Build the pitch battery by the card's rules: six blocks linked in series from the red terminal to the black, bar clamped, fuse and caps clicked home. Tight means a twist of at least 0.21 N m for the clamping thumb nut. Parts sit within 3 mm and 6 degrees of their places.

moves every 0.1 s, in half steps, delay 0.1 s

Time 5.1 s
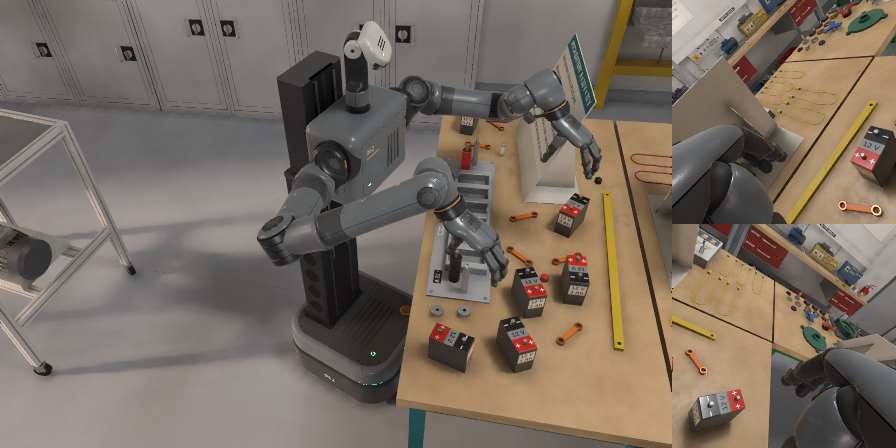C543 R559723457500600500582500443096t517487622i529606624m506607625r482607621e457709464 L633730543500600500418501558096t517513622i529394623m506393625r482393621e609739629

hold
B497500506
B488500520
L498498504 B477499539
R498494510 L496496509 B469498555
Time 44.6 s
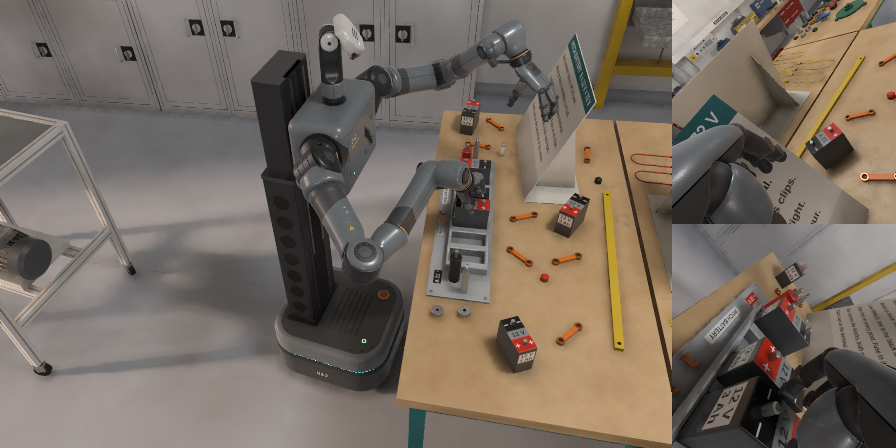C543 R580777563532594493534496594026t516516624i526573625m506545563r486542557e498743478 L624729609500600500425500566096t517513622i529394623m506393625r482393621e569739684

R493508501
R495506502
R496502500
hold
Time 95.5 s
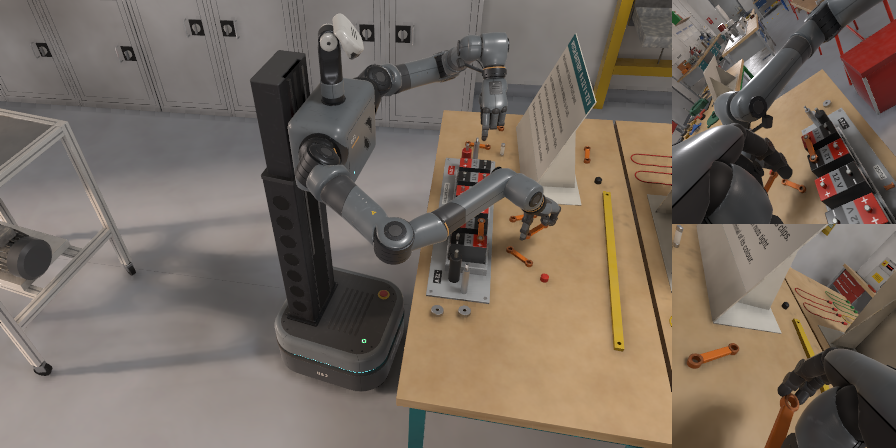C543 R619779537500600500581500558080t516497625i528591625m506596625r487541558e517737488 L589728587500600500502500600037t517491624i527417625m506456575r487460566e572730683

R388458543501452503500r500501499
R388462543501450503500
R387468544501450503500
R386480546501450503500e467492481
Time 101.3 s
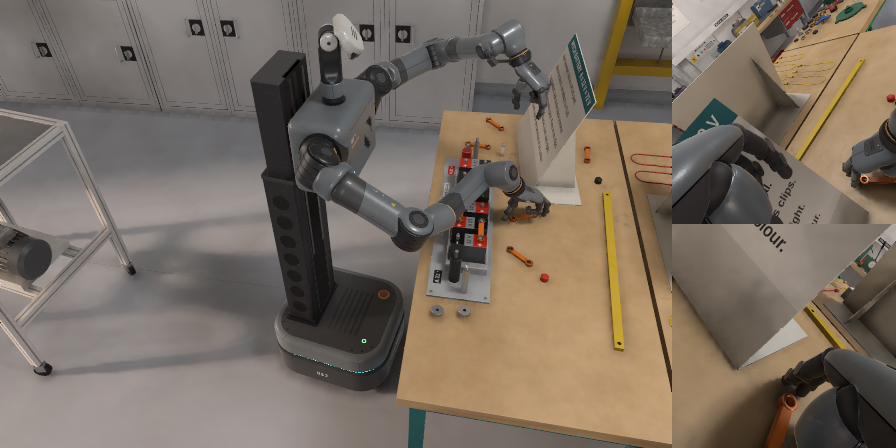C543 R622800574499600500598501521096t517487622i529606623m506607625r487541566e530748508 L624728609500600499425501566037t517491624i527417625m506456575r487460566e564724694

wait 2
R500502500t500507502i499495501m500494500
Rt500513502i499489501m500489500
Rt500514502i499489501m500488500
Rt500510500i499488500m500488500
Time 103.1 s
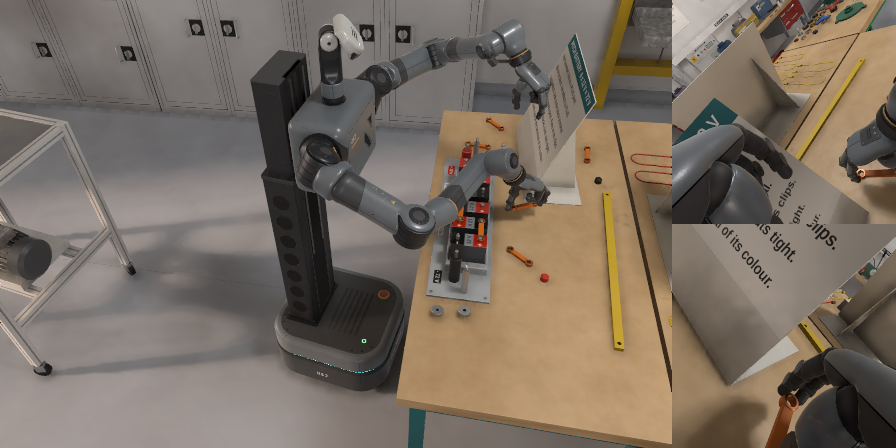C543 R620787574500600500596500526080t517497625i528592625m506595625r487541559e530742505 L624728609500600499425501566037t517491624i527417625m506456575r487460566e564724694

R423422527500444500500
R409438532499434502500r500501499
R402456536499428502500
R398472538501426503500
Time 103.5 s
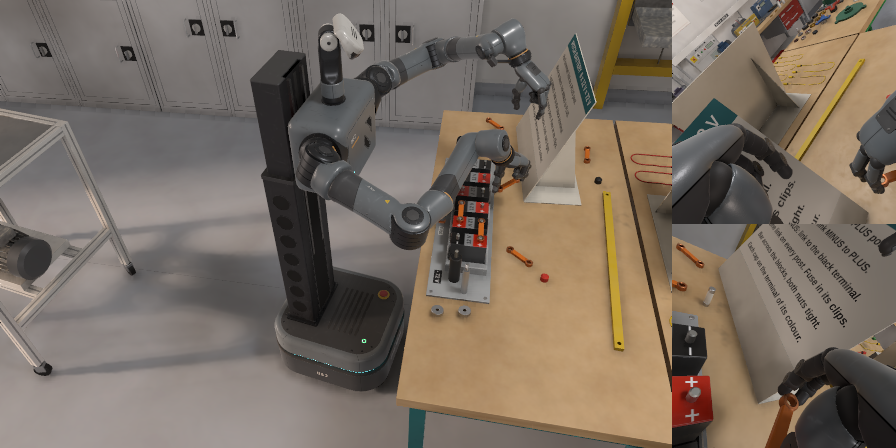C543 R607771579500600500583500556080t517497625i528592625m506595625r487542558e527735497 L624728609500600499425501566037t517491624i527417625m506456575r487460566e564724694

R399492537501426503500
R404506535501430503500
R425518526501446503500
R451524518502464501500
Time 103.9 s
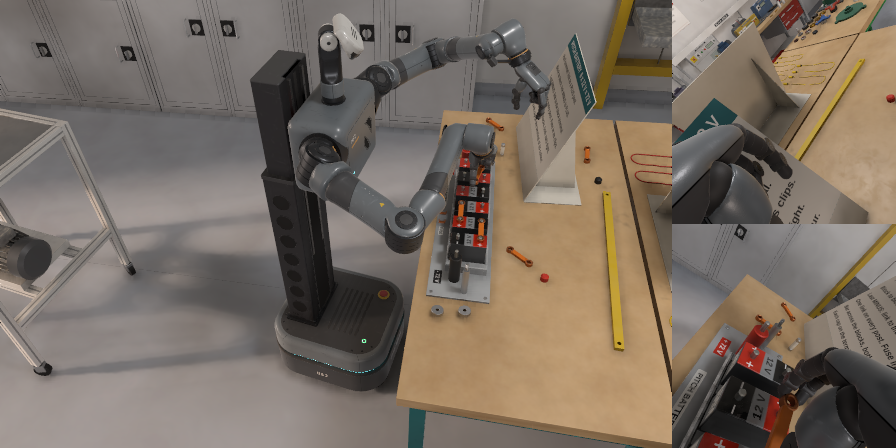C543 R583767587500600500538500593080t517497625i528592625m506595625r486543557e524735493 L624728609500600499425501566037t517491624i527417625m506456575r487460566e564724694

R476520509500480500500
hold
R499500502
hold
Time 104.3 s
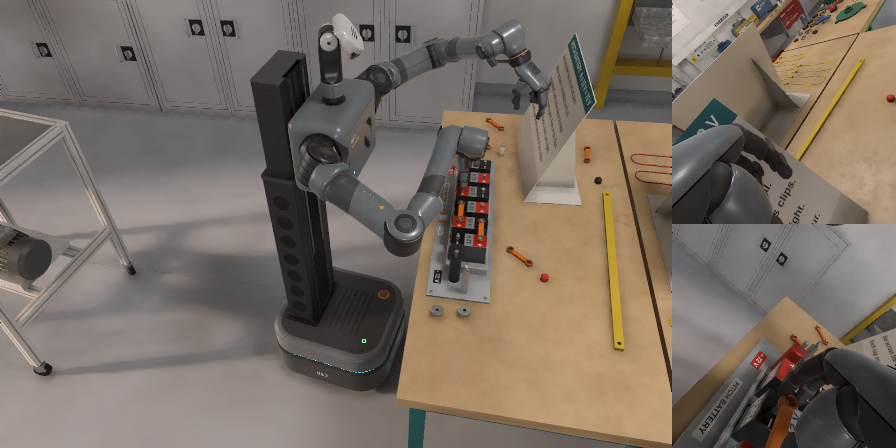C543 R577771590500600500521500598080t517497625i528592625m506595625r486543557e523737494 L624728609500600499425501566037t517491624i527417625m506456575r487460566e564724694

hold
hold
R500508500
R497516501
R497518501
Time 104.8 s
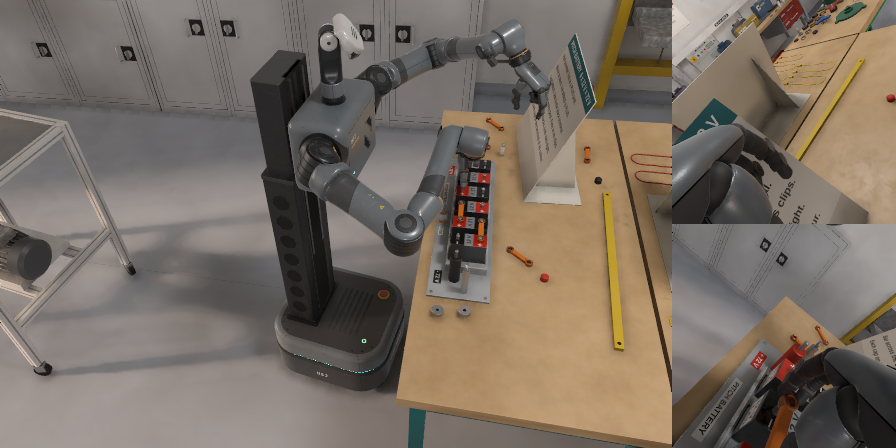C543 R577771590500600500521500598080t517497625i528592625m506595625r486543557e523737494 L624728609500600499425501566037t517491624i527417625m506456575r487460566e564724694

R498518499
R500520500
R502518501
R500508500
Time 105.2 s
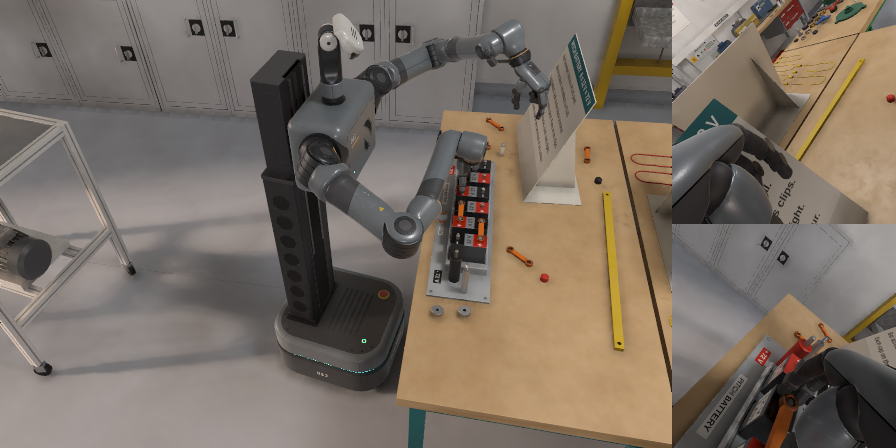C543 R577775590500600500521500598080t517496625i528592625m506594625r486543557e523739494 L624728609500600499425501566037t517491624i527417625m506456575r487460566e564724694

hold
R500504500499500502500
hold
hold
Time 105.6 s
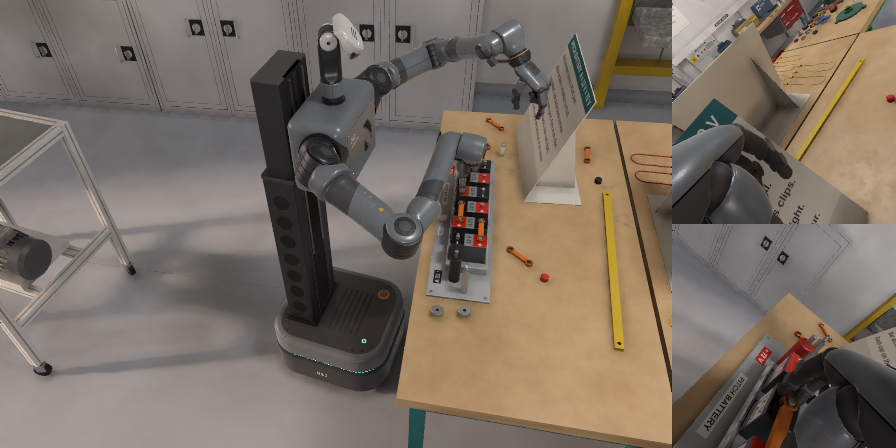C543 R577776590500600500521500598080t517496624i528592625m506594624r486543557e523739494 L623728609500600499425501566037t517491624i527417625m506456575r487460566e564724694

Lt500502500i500496500m500500504
Lt500509501i501489501m500498521
Lt500517500i502482500m500477541
Lt500518498i502483498m500445542
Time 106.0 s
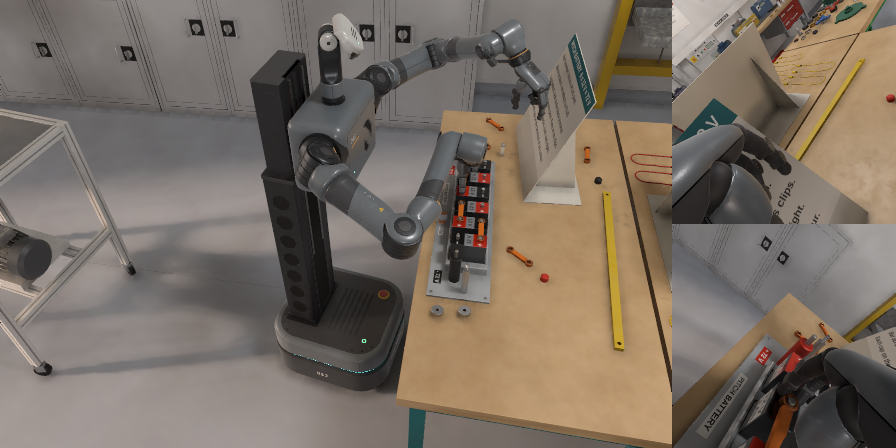C543 R577776590500600500521500598080t517496624i528592625m506594624r486543557e523739494 L623728609500600499425501566048t517497624i528408626m506456590r487460566e564724694

Lt500513497i501489497m500447525
Lm500465508
Lm500483500
hold
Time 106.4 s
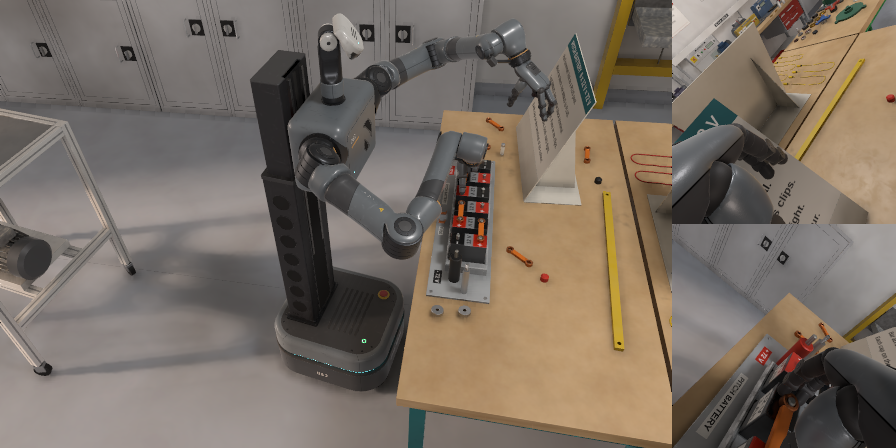C543 R577776590500600500521500598080t517496624i528592625m506594624r486543557e523739494 L623728609500600499425501566096t516512622i529397625m506400625r487460566e564724694

Lm500495499
hold
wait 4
Rt499514502m500494500 L500502504
Rt500506501i500497500m500497500 L500516524500502500500
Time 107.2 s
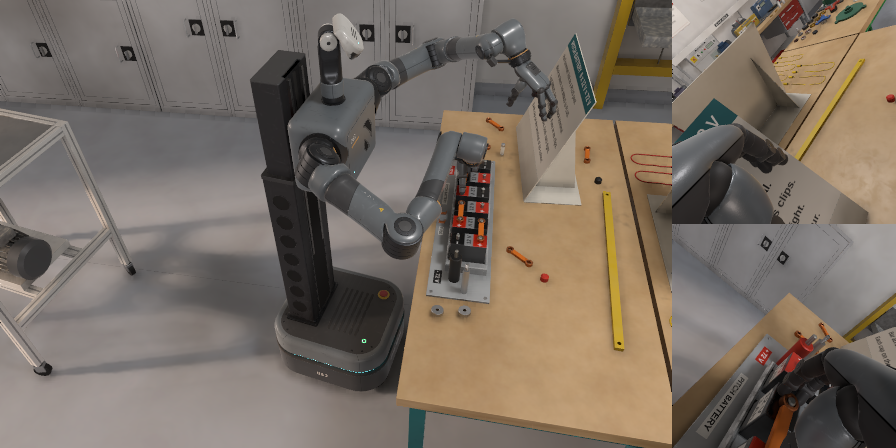C543 R577776590500600500521500598080t517496624i528592625m506594624r486543557e523739494 L623728609500600499425501566096t516513622i529398625m506393624r487460566e564724694

Rt500499500i500501500m500500501 L502536551500506500500
R500502500m500501500 L502554580500510500500
Rt500499500i500502500m500502500 L501566598500512500500
R500500500t500499500i500502500m500503500 L502572606502512501500e422526553
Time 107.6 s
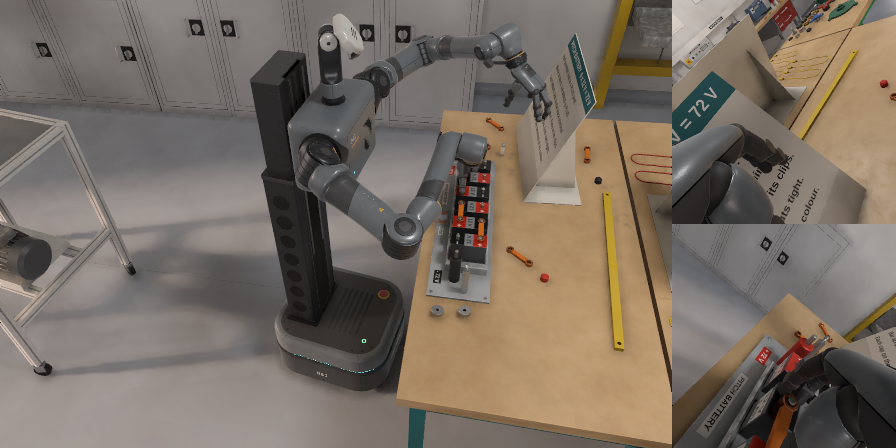C543 R577776590500600500521500598084t517494624i528593625m506595624r486543557e523739494 L624736621500600499428501570096t516513622i529398625m506393624r487460566e556725701

R500496500t500498499i500503500m500504500 L501574607502510501500
R501478498t500495499i501509500m500512500r500499504 L501578607501510503500
R502458490500506500500m500510500r500498506 L501578607501512503500
R509442460500524500500t500496499i501506499m500506500r500498507 L500576609502512501500
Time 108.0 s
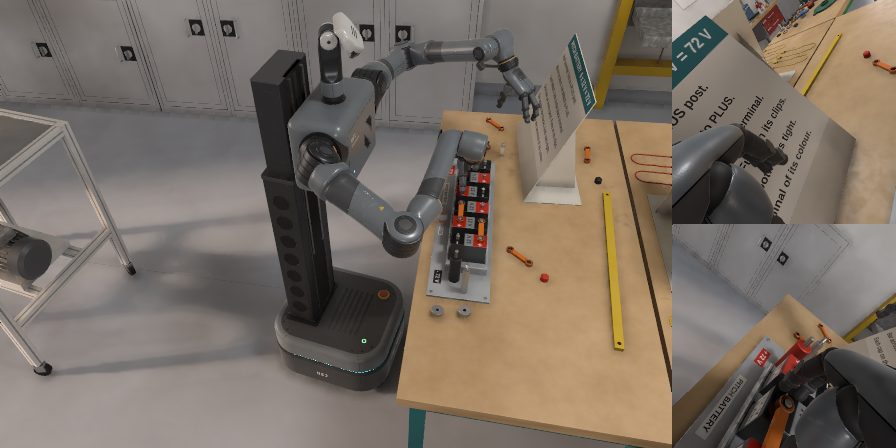C543 R577773590499600500521500598096t517490623i529602625m506604625r487542559e523738494 L624752644500600499434501575096t516513622i529398625m506393624r487460566e541733710

R512438427500542500500i500503499r500499505 L500576609502512501500
R517440401500556500500r500500504e446460444 L499576607502512501500
R520446389499566502500 L498576604502512501500
R523450383499570502500 L500576605502512501500
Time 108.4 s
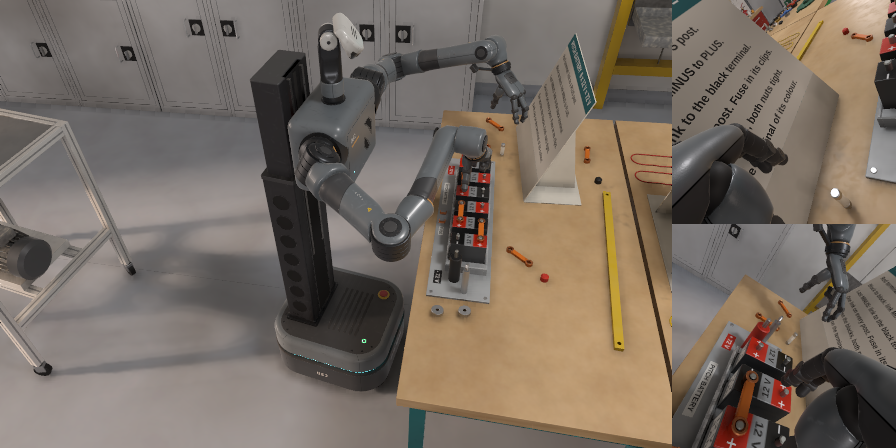C543 R580760573500600500553500585096t517488622i529606624m506607625r487540566e515732485 L625768667501600499442501581096t516513622i529398625m506393624r487460566e531744712

R523456381500570500500 L501574607502512501500
R523464377500572500500 L501574607502512501500
R523472377500574500500 L500570600502512501500
R524482375499574502500 L501558583502510501500
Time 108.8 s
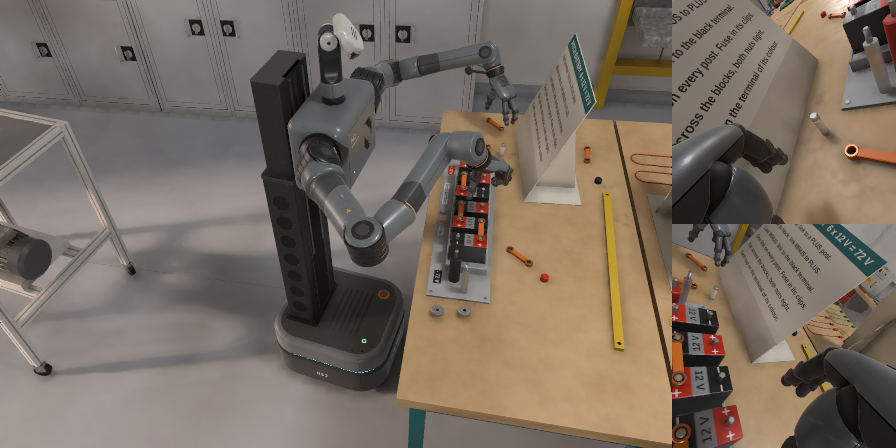C543 R585751547499600501589500546096t517488622i529606624m506607625r487540567e501725476 L625784690501600499449501586096t516513622i529398625m506393624r487460566e527749712

R523494381497570501500 L500544561502506501500
R518516408498554499500 L502524531
R510532441498534499500 L500506511
R504526471499516502500
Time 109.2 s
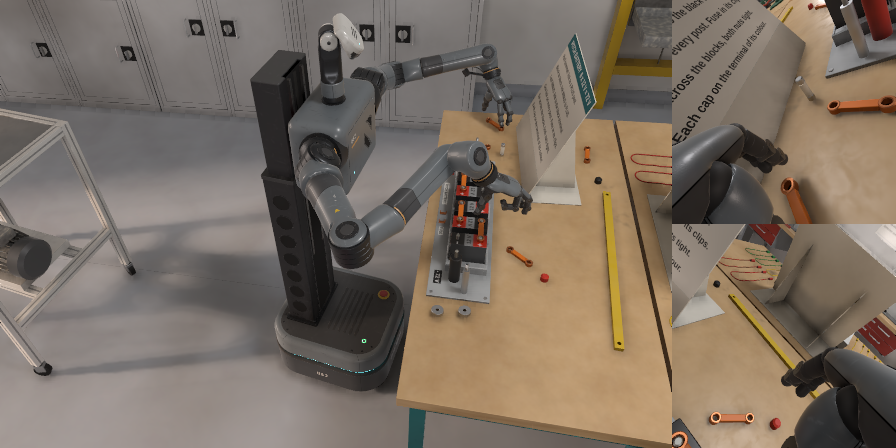C543 R589751527499600501600500505096t517488622i529606624m506607625r487540567e492722472 L625792701500600499453501588096t516513622i529398625m506393624r487460566e529751710

hold
L500500500500500500500
R501500503498500499500
hold
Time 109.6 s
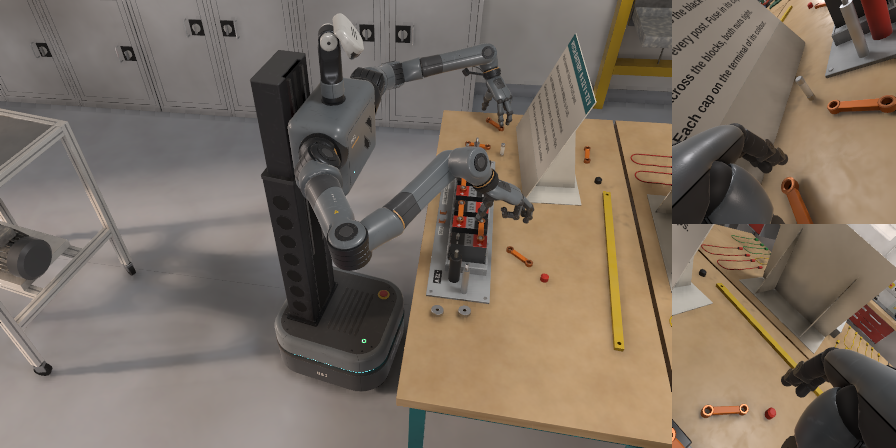C543 R590754523499600500600501498096t517488622i529606624m506607625r487540567e491723472 L625792701500600500452500588096t516513622i529398625m506393624r487460566e529750711

hold
hold
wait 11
L503506499
L506510496500498500500
